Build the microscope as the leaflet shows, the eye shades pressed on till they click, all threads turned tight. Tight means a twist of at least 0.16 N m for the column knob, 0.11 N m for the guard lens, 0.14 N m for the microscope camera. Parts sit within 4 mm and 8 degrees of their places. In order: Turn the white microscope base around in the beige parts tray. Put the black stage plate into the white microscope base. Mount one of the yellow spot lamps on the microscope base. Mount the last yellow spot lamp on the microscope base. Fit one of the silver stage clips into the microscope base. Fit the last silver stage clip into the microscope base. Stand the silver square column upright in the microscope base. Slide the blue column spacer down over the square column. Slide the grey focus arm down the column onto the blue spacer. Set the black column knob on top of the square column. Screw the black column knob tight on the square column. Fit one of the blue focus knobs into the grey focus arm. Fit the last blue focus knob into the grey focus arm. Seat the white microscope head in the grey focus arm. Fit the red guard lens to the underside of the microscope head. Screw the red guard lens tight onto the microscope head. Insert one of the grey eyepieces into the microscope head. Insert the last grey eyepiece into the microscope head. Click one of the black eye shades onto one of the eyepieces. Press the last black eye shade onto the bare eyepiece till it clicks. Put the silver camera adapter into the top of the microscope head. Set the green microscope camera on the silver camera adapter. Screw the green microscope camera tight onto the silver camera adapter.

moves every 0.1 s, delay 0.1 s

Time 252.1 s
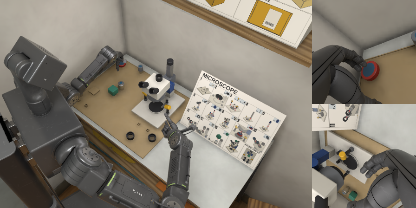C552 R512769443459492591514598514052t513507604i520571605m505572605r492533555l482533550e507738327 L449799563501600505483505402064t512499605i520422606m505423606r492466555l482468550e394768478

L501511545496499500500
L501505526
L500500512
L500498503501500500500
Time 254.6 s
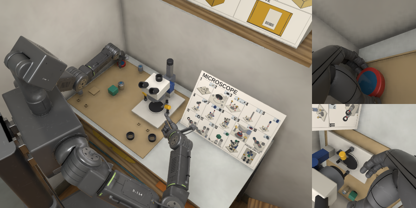C552 R512769443459492591514598515052t513507604i520571605m505572605r492533555l482533550e507738327 L449812577500600500484500401049t513493605i520431605m505432606r492466555l482468550e404755491

Li500505500
Lt500496500i500501500m500503499
Lt501488499i500502499m500506499r500500498l501499498
Lt501482498i499505499m500509499
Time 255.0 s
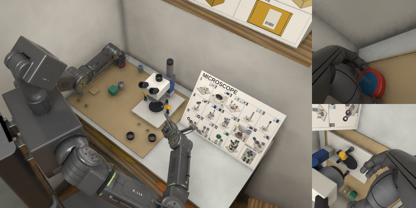C552 R512769443459492591514598515052t513507604i520571605m505572605r492533555l482533550e507738327 L449812577500600500484500401048t513494605i520433606m505433605r492466555l482468550e404755491

Li499506499r500500497
Lt500484498i499508499m500509498l500500498
Lm500510498r500500498
L499498499r500500498l500500498
L499493499r500500498l501500498
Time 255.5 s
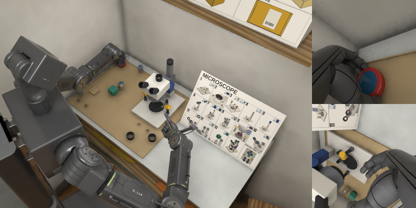C552 R512769443459492591514598515052t513507604i520571605m505572605r492533555l482533550e507738327 L449812577500600500484500401046t513491604i520433605m505434605r492466552l482467547e404755491

L499487499
L500480499m500509498r500500498l500500498
L500477499
L499482499
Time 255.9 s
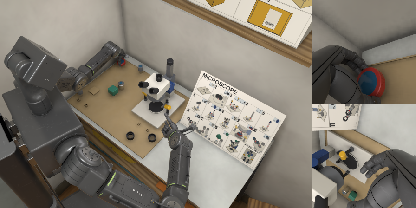C552 R512769443459492591514598515052t513507604i520571605m505572605r492533555l482533550e507738327 L449807577500600500484500401045t513492604i520433605m505434605r492466550l482467545e404756491

L499490499r500499498l500499499
hold
hold
hold
L504490484500503498500
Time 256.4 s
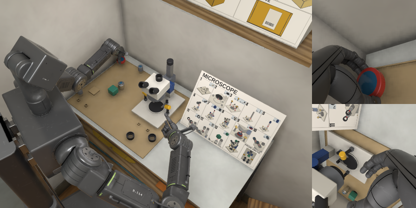C552 R512769443459492591514598515052t513507604i520571605m505572605r492533555l482533550e507738327 L449804577500600500484500401045t513492604i520433605m505434605r492466548l482466544e403756491

L510481467501508496500
L515473448501513494500
L517472438502518494500
L517475430502523494500
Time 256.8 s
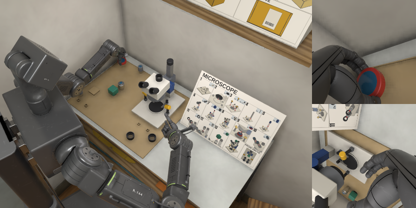C552 R512769443459492591514598515052t513507604i520571605m505572605r492533555l482533550e507738327 L452799569503600501477502403045t513492604i520433605m505434605r492466548l482466544e399762485

L516480427503526495500
L515487425503529496500
L513493424503531497500
L510500423503533498500
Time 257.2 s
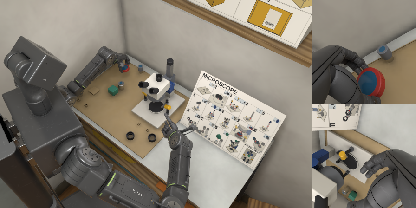C552 R512769443459492591514598515052t513507604i520571605m505572605r492533555l482533550e507738327 L458792545510599503451508413045t513492604i520433605m505434605r492466548l482466544e389771474

L508506423503534499500
L505511423503534500500
L504514424503534501500
L502516424503532502500
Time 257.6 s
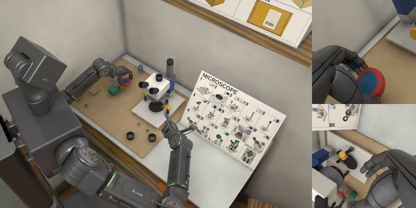C552 R512769443459492591514598515052t513507604i520571605m505572605r492533555l482533550e507738327 L461793519512599504422512438045t513492604i520433605m505434605r492466548l482466544e377775465

L500517424502530503500
L498518424501528505500
L498517424500526506500
L497515427500522506500
